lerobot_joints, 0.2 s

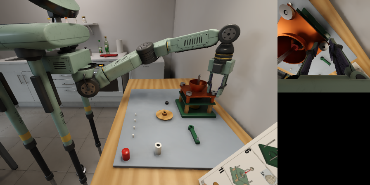R joints -22 114 94 50 69 102 -76, 864 -58 154, 0 0 -100, 71 -70 0, 33. Torso joints 610. Base. Camera 551 -617 429, -7 89 -45, 100 6 -4
{"j1.pos": -21.6, "j2.pos": 113.9, "j3.pos": 93.8, "j4.pos": 50.3, "j5.pos": 69.2, "j6.pos": 102.3, "j7.pos": -75.7, "grip.pos": 27, "t1.pos": 610.0, "forward.pos": 0.0, "left.pos": 0.0, "turn_left.pos": 0.0}

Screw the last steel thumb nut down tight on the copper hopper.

{"j1.pos": -21.5, "j2.pos": 115.5, "j3.pos": 97.2, "j4.pos": 50.4, "j5.pos": 65.9, "j6.pos": 101.0, "j7.pos": -107.2, "grip.pos": 28, "t1.pos": 610.4, "forward.pos": 0.1, "left.pos": 0.0, "turn_left.pos": 0.0}
